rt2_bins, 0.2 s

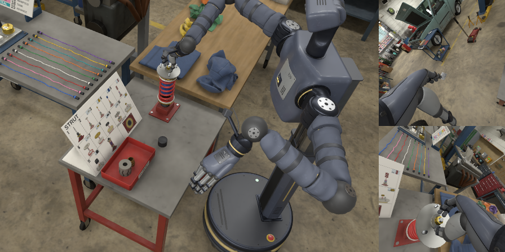R 538 -354 316, -1 0 -100, 50 -87 0, 28, tips 14 25 124, 23 68 125, 7 69 125, -10 40 66, -21 39 60. L 470 430 552, 0 0 -100, -91 -42 0, 96, tips 15 12 123, 21 -106 124, 4 -106 125, -13 -107 122, -28 -104 102. Base. Camera 694 1038 1512, -14 -64 -76, -99 8 11

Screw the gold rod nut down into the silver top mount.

0 129 128 128 129 128 211 181 128 128 128 128 128 128 128 128 128 128 128 128 128 128 128 128 128 128 128 128 128 0 128 128 128 128 128 128 128 128 128 128 128 128 128 128 128 128 128 128
